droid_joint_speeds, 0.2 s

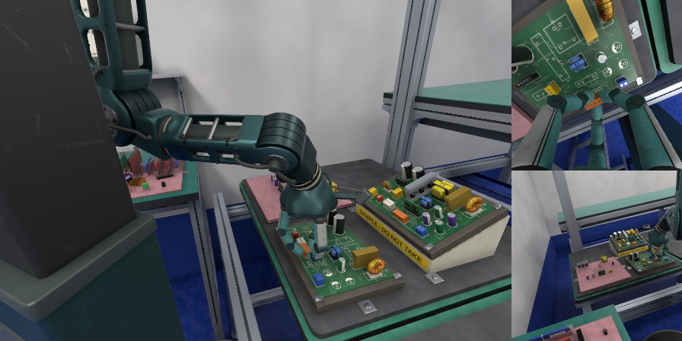R joints 85 -17 106 36 -73 108, 158 -227 2, -3 -3 -100, -94 33 2, 11, tips 0 -13 152, 12 7 152, -13 7 151. Torso joints 828. Base. Camera -208 -304 334, 83 40 -40, 41 -91 -6

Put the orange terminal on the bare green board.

[0.01, 0.01, -0.09, 0.00, 0.12, 0.08, 1.00, 0.000, 0.000, 0.000, 0.000, 0.000, 0.000, 0.000, 0.000, 0.000, 0.000, 0.000, 0.000, 0.00]
